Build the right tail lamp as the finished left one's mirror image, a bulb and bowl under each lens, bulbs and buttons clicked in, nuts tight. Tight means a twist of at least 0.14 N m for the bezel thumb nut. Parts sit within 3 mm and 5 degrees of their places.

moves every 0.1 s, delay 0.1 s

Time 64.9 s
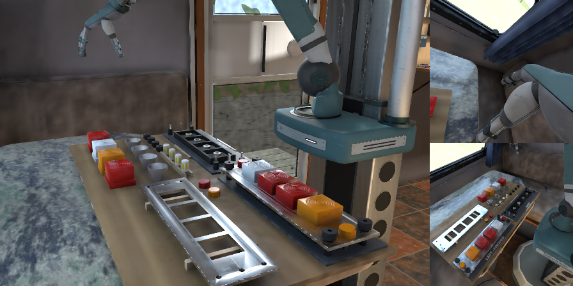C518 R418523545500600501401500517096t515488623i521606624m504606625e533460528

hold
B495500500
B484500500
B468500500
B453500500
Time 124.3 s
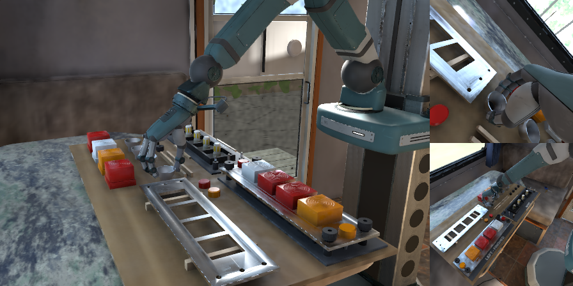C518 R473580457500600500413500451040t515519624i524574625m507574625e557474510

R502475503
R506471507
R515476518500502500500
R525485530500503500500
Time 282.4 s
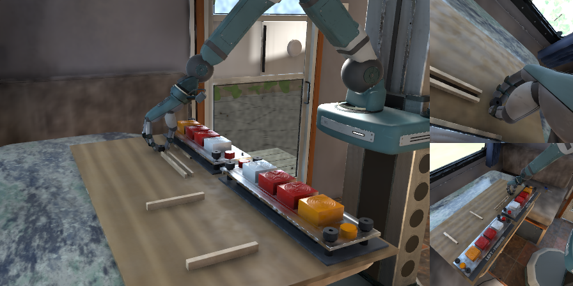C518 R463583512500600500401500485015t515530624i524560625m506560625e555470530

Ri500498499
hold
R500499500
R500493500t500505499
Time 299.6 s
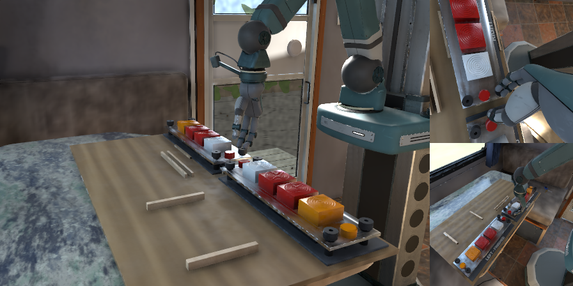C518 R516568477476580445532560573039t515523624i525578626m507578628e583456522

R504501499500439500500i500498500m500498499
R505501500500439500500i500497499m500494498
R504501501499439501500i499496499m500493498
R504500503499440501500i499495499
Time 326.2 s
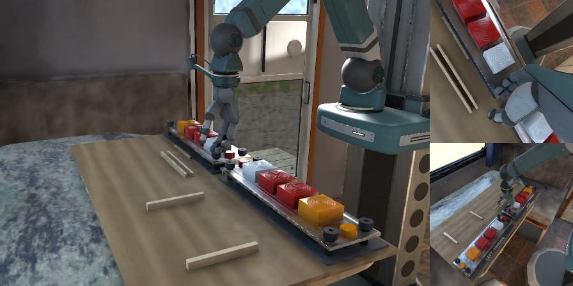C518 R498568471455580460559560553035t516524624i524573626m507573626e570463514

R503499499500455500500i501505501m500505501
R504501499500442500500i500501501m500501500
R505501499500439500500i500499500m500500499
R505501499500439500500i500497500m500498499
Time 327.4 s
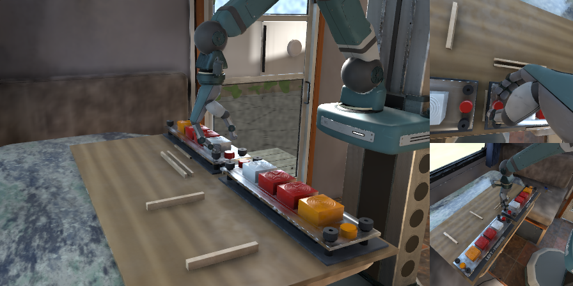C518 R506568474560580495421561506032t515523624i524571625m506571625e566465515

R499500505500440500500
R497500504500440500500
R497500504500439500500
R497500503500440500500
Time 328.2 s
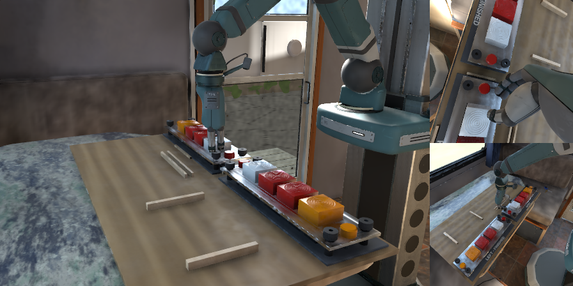C518 R501568479496580560505560420032t515523624i524571625m506571625e565467512

R496500498500440500500
R496500497500440500500
R496500497500440500500
R497500496500440500500
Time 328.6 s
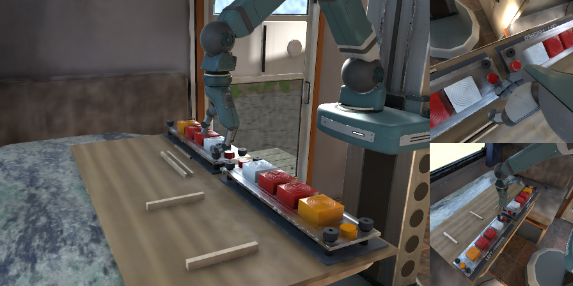C518 R498568477452580537563560451032t515523624i524571625m506571625e567466512

R498500495500439500500
R500499495500439500500
R501500496500444500500
R500500497500464500500
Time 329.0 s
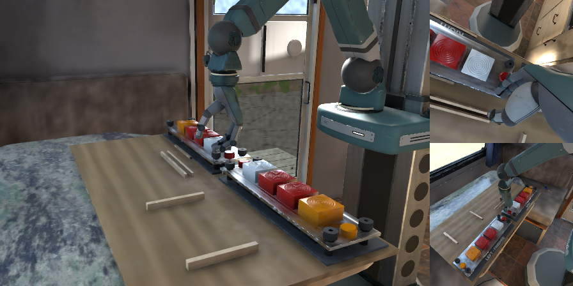C518 R497568473441580488578560516032t515523624i524571625m506571625e570464513

hold
hold
R500500500500500500500
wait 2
R500505500
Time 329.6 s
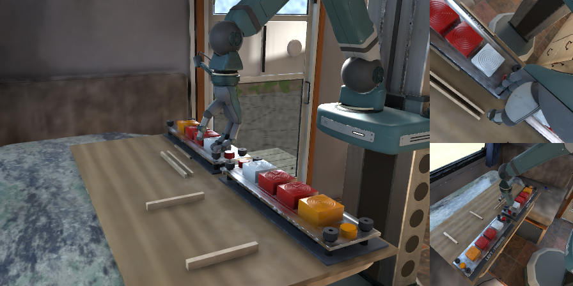C518 R497568472445580475573560533032t515523624i524571625m506571625e570463514

R499510500500504500500
R499509502500524500500
R498506504500546500500
R498505504500558500500
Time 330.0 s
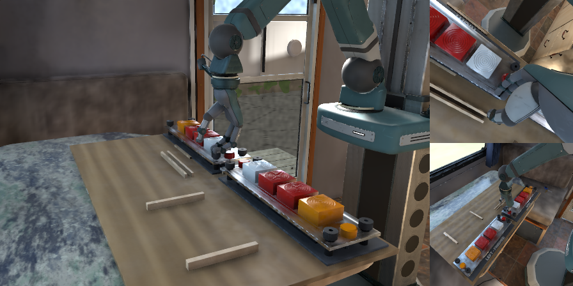C518 R497570473441580488578560516029t515523624i524568625m506568624e570464513

R499505505500560500500i500504501m500503502
R500504505500561500500m500504502
R501505505500561500500i500505501m501505502
R502505505500561500500i500506501m501505502
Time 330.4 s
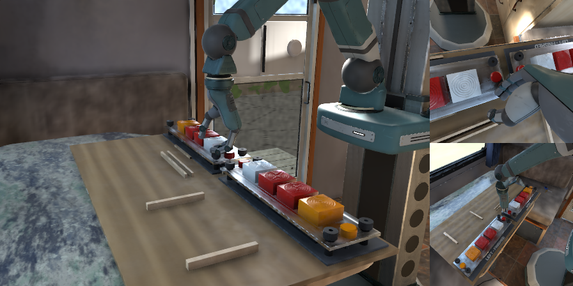C518 R498570477452580536564560453029t516523624i523568625m506568624e567466511

R503505504500561500500m501506502
R504505504500561500500i501506501
R505505503500561500500i501507501
R506505502500561500500m500507502
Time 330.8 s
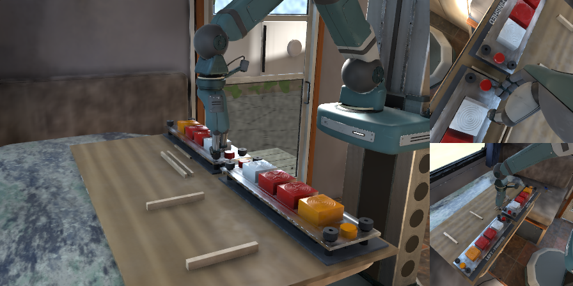C518 R501570479495580560506560420030t516523624i523568625m507568624e564468511

R506505500500561500500i501508502m500507503
R506505499500561499500m500508503
R505505498500561499500i501509502
R504505497500561499500i502509501
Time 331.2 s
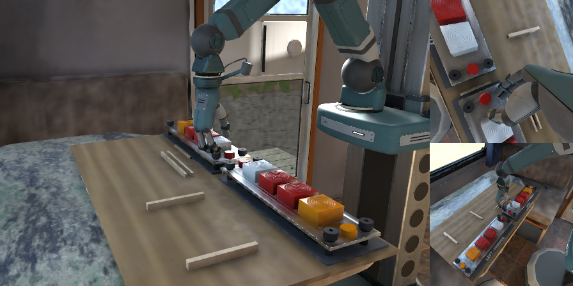C518 R504569478537580547450560437030t516523624i523568625m506568625e564468513

R504505496500560499500i502510501m501508503
R503505495500560499500m501509503
R502506495500561499500i502510501
R500506494500561499500
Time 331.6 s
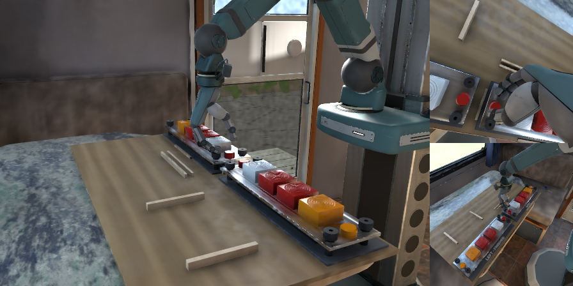C518 R506569474559580496420559504031t516523624i523569625m506569625e565466515

R499506494500561498500i502510501m501509502
R498506495500561498500m501510502
R497506495500560499500
R496506496500560499500
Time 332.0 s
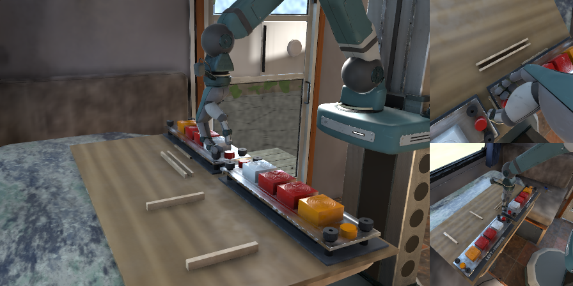C518 R505569471541580456445560558031t516524624i524570625m507569625e568464516

R495506497500561499500m500510502
R495506498500561499500
R495506499500561499500
R495507501500561499500
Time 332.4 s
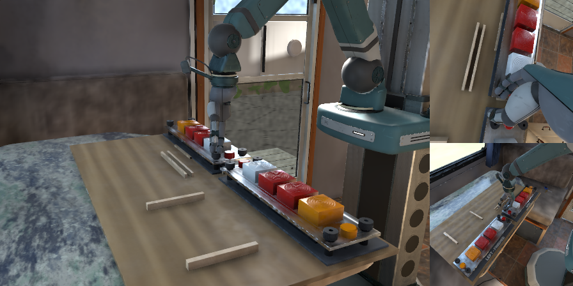C518 R501569469488580441516560578032t516524624i524571625m507571625e570463516

R495506502500557500500i502509502
R497501502500537500500m500509503
R500496501500511500500
R502497500500480500500
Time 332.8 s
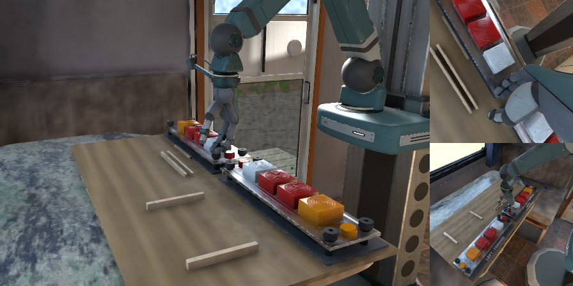C518 R498569471455580460559560553035t516524624i524573626m507573626e570463514

R504499499500455500500i501505500m500504500
R504501499500443500500i500502500m500501500
R504501499500440500500i500500499m500498499
R505501499500439500500i499498499m500497499
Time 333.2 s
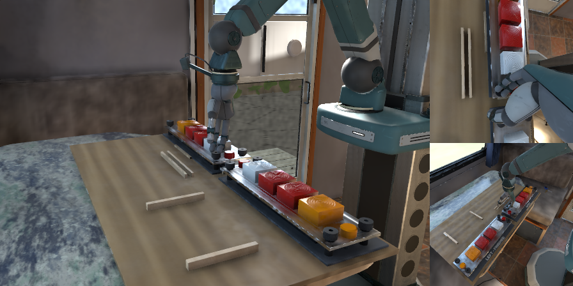C518 R500568470487580441518560578039t515523624i525577627m507578627e571463516

R505501500500439500500i499497499m500495498
R505500502500439500500i499495500m500495499
R504500503500440500500i499495500m500496499
R503500503500440500500
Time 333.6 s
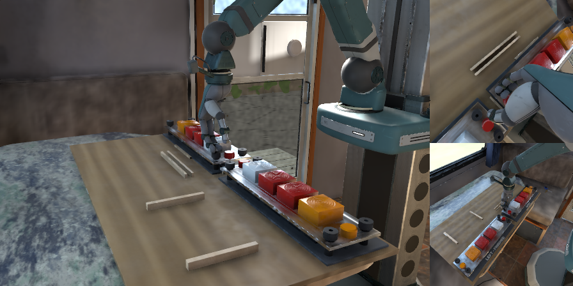C518 R504568471536580452452560564035t515523624i524573626m506572626e569463516

R503500504500440500500
R502500505500440500500m500499500
R501500505500440500500
R500500504500440500500
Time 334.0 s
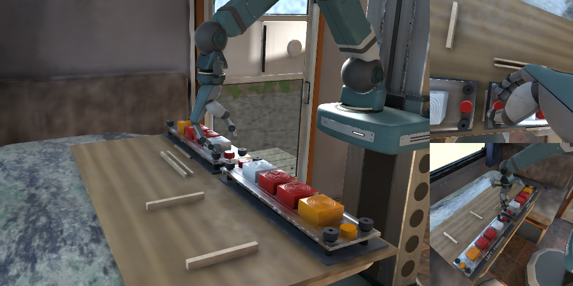C518 R506568474560580496421561506032t515523624i524571626m506571625e566465515

R499501505500440500500
R497500505500440500500
R497500504500440500500
R496500503500440500500
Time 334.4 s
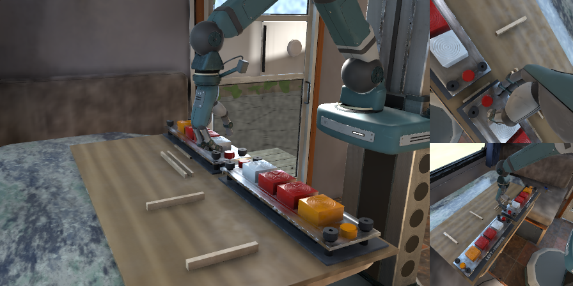C518 R505568478543580542443560444032t515523624i524571626m506570625e564467513

R496500502500440500500
R496500501500439500500
R496500500500440500500
R495500499500440500500
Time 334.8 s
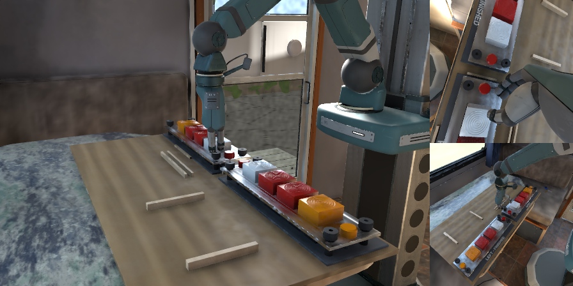C518 R501568479496580560505560420032t515523624i524571626m506570625e565468512

R495500499500440500500
R496500498500440500500
R497500497500439500500
R497500495500439500500
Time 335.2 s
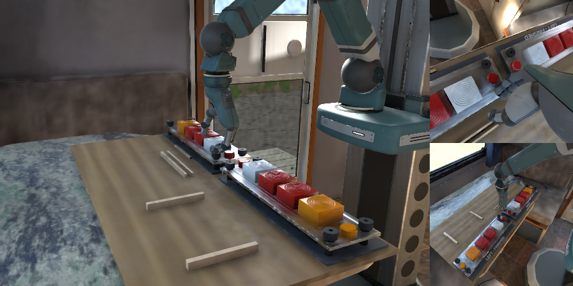C518 R498568477452580537563560451032t515523624i524571626m506570625e567466512

R498500495500440500500
R500500495500440500500
R501500496500444500500
R500500497500464500500
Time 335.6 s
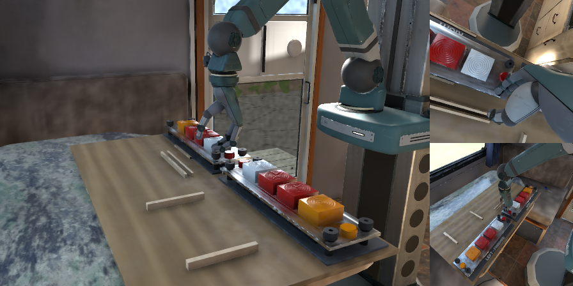C518 R497568473441580488578560516032t515523624i524571626m506570625e570464513

R500500499500485500500
hold
R500499500
R499500500
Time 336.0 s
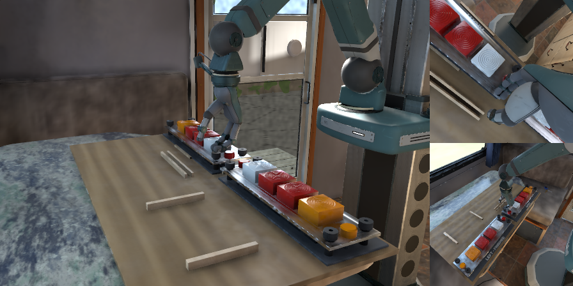C518 R497568472445580475573560533032t515523624i524571626m506570625e570463514

R499505500
R499510500500505500500
R499508502500524500500
R498505503500545500500
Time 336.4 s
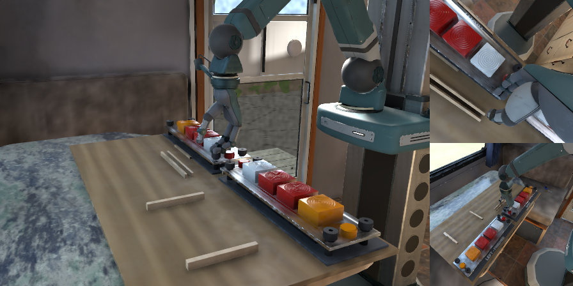C518 R497569472445580476573560531030t515523624i523568625m506569625e570464513

R498505504500558500500i501503500m500503501
R499505505500561500500i501504500
R500504505500561500500m500504501
R502504505500561500500i501505501m500505502
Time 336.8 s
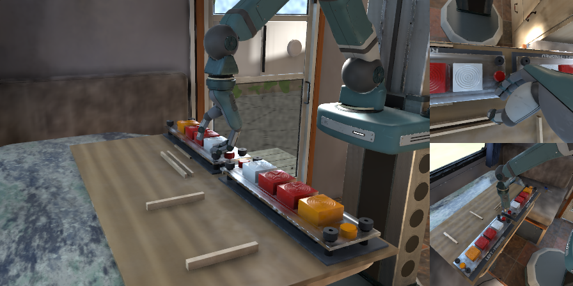C518 R497570476445580525573560468029t516523624i524568624m506567624e567466511

R503504505500561500500
R504504504500562500500i501506501m500506502
R505505503500561500500m500506502
R505505502500561500500i501506501
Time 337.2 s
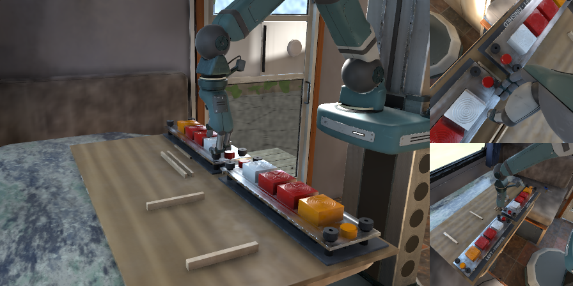C518 R500570479483580558523560424030t516523624i524568625m506568624e565468511

R505505501500561500500m500507502
R505505500500561500500i501507502
R505504498500561500500i501508502m500508502
R505504497500561499500m500508503
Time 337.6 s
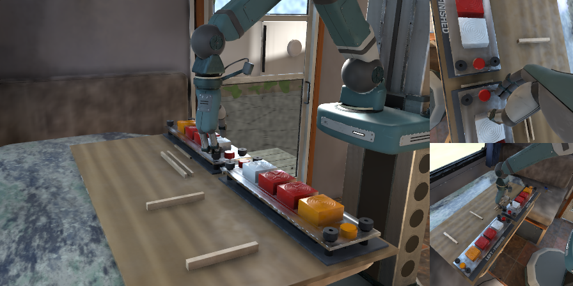C518 R504570478531580551457560432030t516523624i524568625m506568625e564468512

R504505496500561499500i501509502m500509503
R503505496500561499500
R502505495500561499500i501509501
R501505495500561499500i501510501m500509502
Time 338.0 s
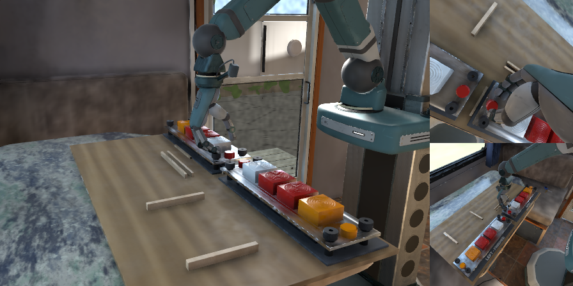C518 R506570475559580509421559488030t516523624i523568626m506569625e565467514

R500505495500561499500i502510501
R499505495500560499500i502510501m501510502
R498506495500561499500i502510501
R497506495500561499500i502510501
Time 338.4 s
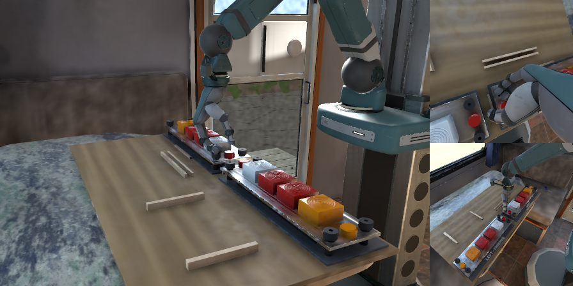C518 R505570471545580461438560551031t516523624i523569625m506570625e567464516

R495506496500561499500
R495506497500561499500i502510501
R495506499500561499500
R495506500500561499500
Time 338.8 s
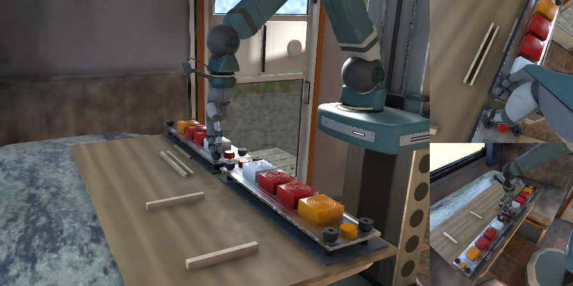C518 R502569469500580440499560580032t516524624i524570625m506570625e570463516

R495506501500561499500m501509503
R495505502500557500500
R497501502500537500500
R500496501500511500500
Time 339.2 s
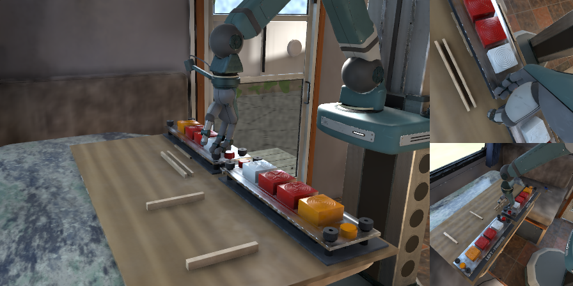C518 R498569471457580458557560556033t516524624i524571625m507571626e570463514

R502496500500480500500i501508501m500508502
R504499499500455500500i500504501m500505501
R504500499500442500500i500500501m500501500
R504501499500440500500i500498500m500499499
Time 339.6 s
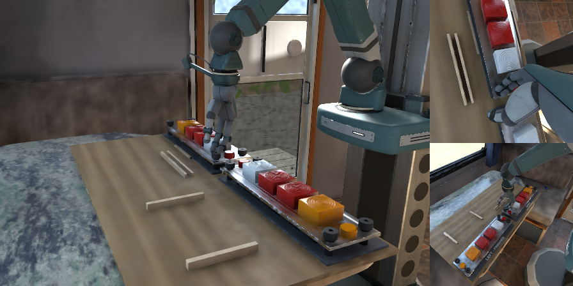C518 R499568470475580445533560573039t515523624i525578626m507578628e571463515

R504501499500440500500i499497500m500496499
R505501500500440500500i499496499m499494498
R505500501500440500500i499495499m499494498
R504500503500440500500m500496499
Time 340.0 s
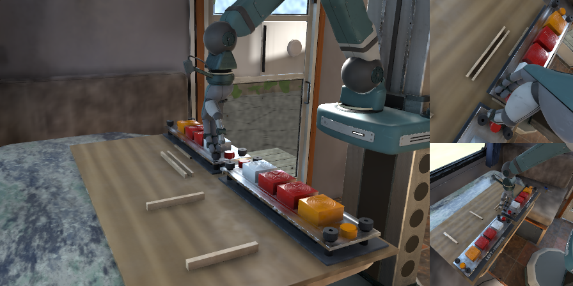C518 R503568470525580445467560573035t515523624i524574626m506573626e570463516

R503500504500440500500i500497499
R503500504500439500500
R502500504500439500500i500499500
R501500504500439500500
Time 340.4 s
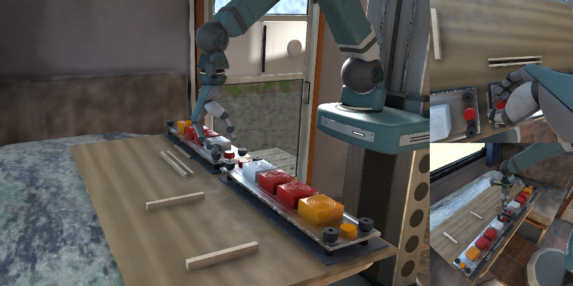C518 R506568473558580483424560523032t515523624i524570625m507570625e567465516

R500500505500440500500
R499500505500440500500
R498500505500440500500
R497500504500440500500
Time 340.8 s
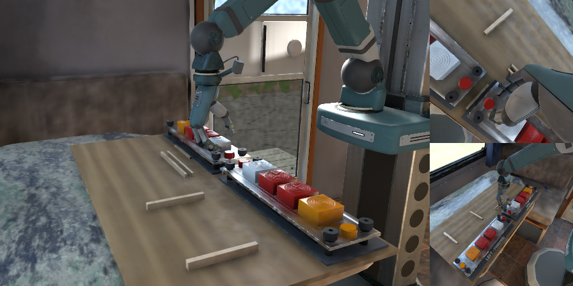C518 R505568477551580532433560457032t515523624i524570625m507570625e565467514

R496500503500440500500
R496500502500440500500
R496500501500439500500
R495500501500439500500
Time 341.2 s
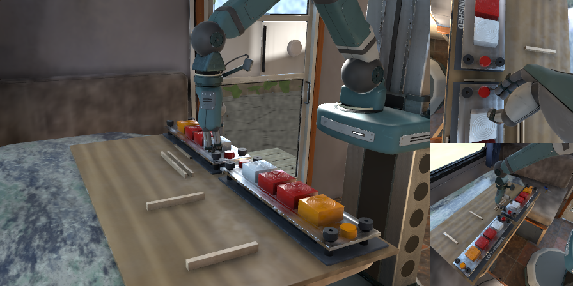C518 R502568479509580560488560421032t515523624i524570625m507570625e564468512

R495500499500440500500
R495500498500440500500
R496500497500440500500
R497500497500440500500
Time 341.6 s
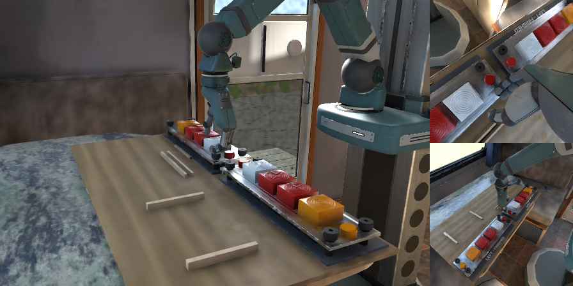C518 R498568478461580546552560439032t515523624i524570625m507570625e566467511

R498500496500440500500
R499500496500440500500
R499500495500440500500
R500500495500443500500
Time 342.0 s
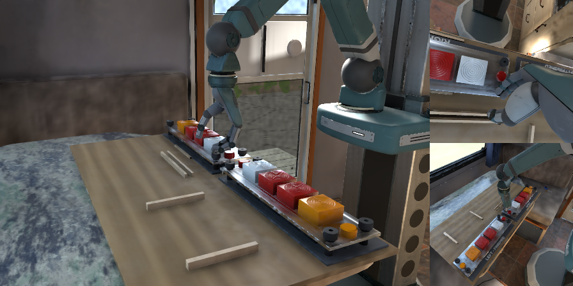C518 R497568474440580501580560499032t515523624i524570625m507570625e569465512

R500500497500463500500
hold
R500500500500498500500
hold
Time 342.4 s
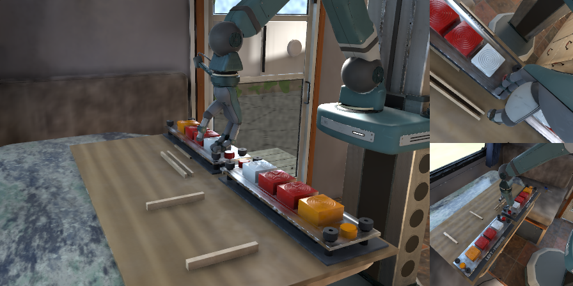C518 R497568472445580475573560533032t515523624i524570625m507570625e570464514

hold
R499505499
R499510500500504500500
R499509502500524500500
R498505504500546500500
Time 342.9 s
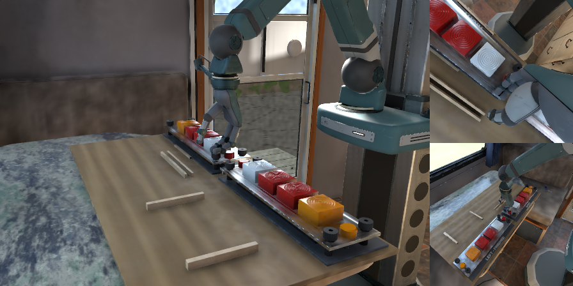C518 R497570472444580478574560529030t515523624i524568625m507568625e570464513

R498505504500558500500m500503501
R499505505500561500500i500504500m500504501
R500504505500561500500i500504501
R501504505500561500500i501505501m500505501
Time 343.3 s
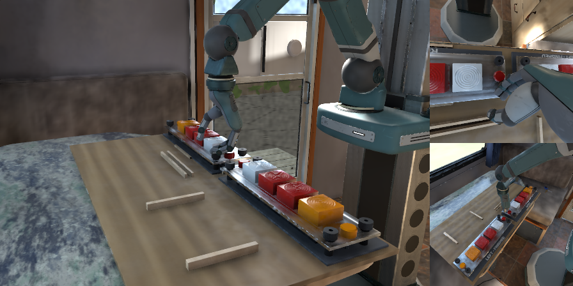C518 R497570476446580525573560467029t516523624i523568625m507567624e567466511

R503504505500561501500i501505501
R504504505500561501500i501506501m499505502
R505504503500561500500m499506502
R505504502500561500500i501507501
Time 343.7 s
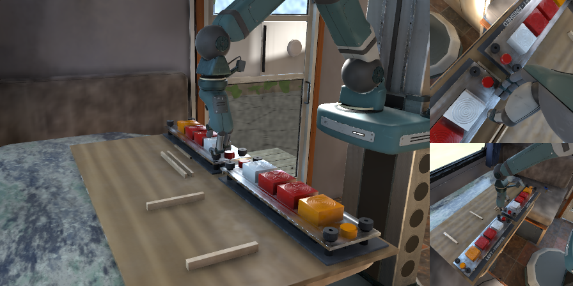C518 R500570479483580558523560424030t516523624i523568625m506568624e565468511

R505505501500561500500m500507502
R505505500500561500500
R505505499500560499500i502508502m500507503
R505504498500560499500m501508503
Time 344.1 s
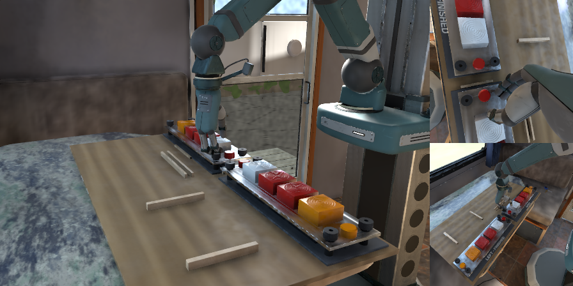C518 R504570478532580551457560432030t516523624i523568625m506568624e563468512

R504504496500561499500i502509502
R504505496500561499500
R503505495500561499500i502509501m501508502
R502505494500561499500i502510501
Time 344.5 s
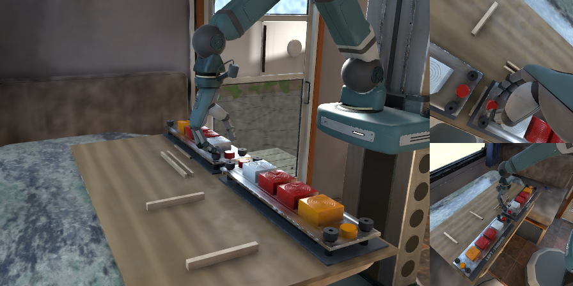C518 R506570475559580509421560487030t516523624i524568625m506569625e564467514

R500505494500561499500m501509502
R499506494500561499500
R497506494500561499500i502510501
R497505495500560499500m501509503
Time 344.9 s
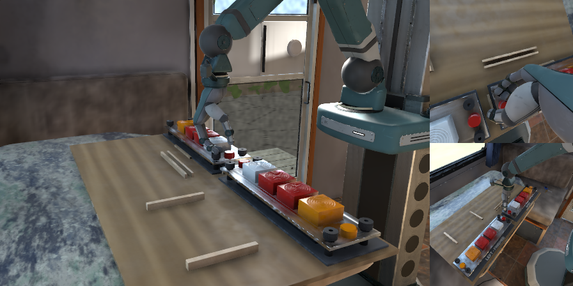C518 R505570471545580461439560551031t516523624i524569625m506569625e567465516

R496506496500560499500
R495506497500561499500m501509503
R494506498500561499500i501510501
R494506499500561499500
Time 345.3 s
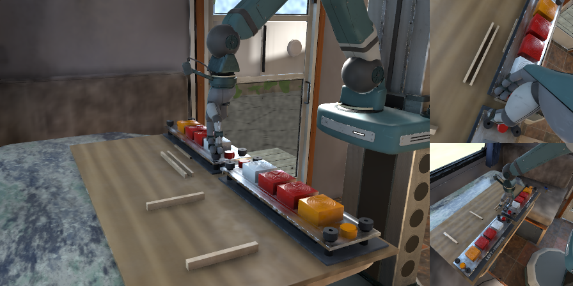C518 R502570469501580440499560580031t516524624i524570625m506570625e570463516

R494506501500561500500
R495506502500557500500
R497501502500537500500
R500496501500512500500
